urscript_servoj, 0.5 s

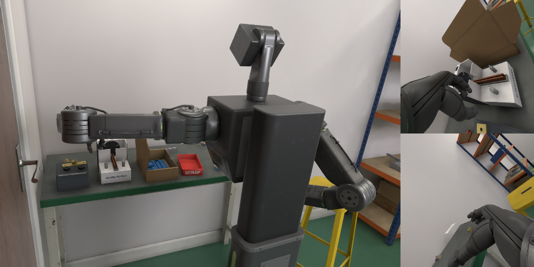R joints -57 15 -7 128 63 43 35, 288 -261 90, 96 28 6, 28 -96 4, 81, tips 13 -10 103, 18 89 104, 3 90 105, -11 90 102, -24 88 86. L joints 93 83 -105 86 127 -49 -69, 497 447 142, 16 2 -99, -60 80 -8, 29, tips 12 -19 104, 20 -60 105, 5 -61 105, -9 -34 55, -18 -33 50. Torso joints 717. Base. Camera -693 540 653, 85 -41 -34, -40 -91 8
servoj([-0.9868, 0.2654, -0.1173, 2.2377, 1.1050, 0.7464, 0.6076]) # right
rq_move(0) # right
set_thumb([0.013, -0.010, 0.103]) # right
set_index([0.018, 0.089, 0.104]) # right
set_middle([0.003, 0.090, 0.105]) # right
set_ring([-0.011, 0.090, 0.102]) # right
set_little([-0.024, 0.088, 0.086]) # right
servoj([1.6216, 1.4529, -1.8368, 1.5051, 2.2096, -0.8506, -1.2126]) # left
rq_move(162) # left
set_thumb([0.012, -0.019, 0.104]) # left
set_index([0.020, -0.060, 0.105]) # left
set_middle([0.005, -0.061, 0.105]) # left
set_ring([-0.009, -0.034, 0.055]) # left
set_little([-0.018, -0.033, 0.050]) # left
set_torso([0.717])
set_base([0.000, 0.000, 0.0000])

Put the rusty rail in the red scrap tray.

servoj([1.6413, 1.3425, -1.8931, 1.5709, 2.2848, -0.9973, -1.7469]) # left
rq_move(163) # left
set_thumb([0.013, -0.019, 0.104]) # left
set_index([0.020, -0.061, 0.105]) # left
set_middle([0.006, -0.061, 0.105]) # left
set_little([-0.018, -0.032, 0.051]) # left
